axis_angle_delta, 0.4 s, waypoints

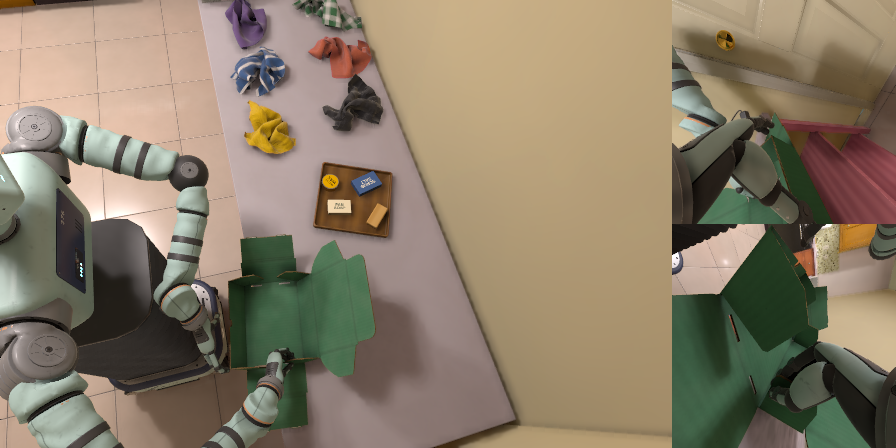R 469 -305 41, 57 4 -82, 5 99 9, 0, tips 13 32 103, 18 42 104, 5 42 105. L 311 -220 64, 47 -1 -88, 2 100 0, 81, tips 13 31 89, 18 -110 90, 3 -111 91. Base. Camera 446 -418 1180, 19 37 -91, 96 -25 10

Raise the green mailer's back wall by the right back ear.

right position: 0.0 0.0 -0.5; rotation: 0.05 1.00 0.03 0.4; thumb: 0.5 1.5 -0.6; index: -0.1 -0.8 -0.3; middle: 0.0 -0.8 -0.4
left position: 1.7 -0.2 -2.7; rotation: -0.29 0.81 -0.51 0.1; thumb: -0.1 0.0 0.0; middle: -0.1 0.1 0.0
base: 0.0 0.0 0.0
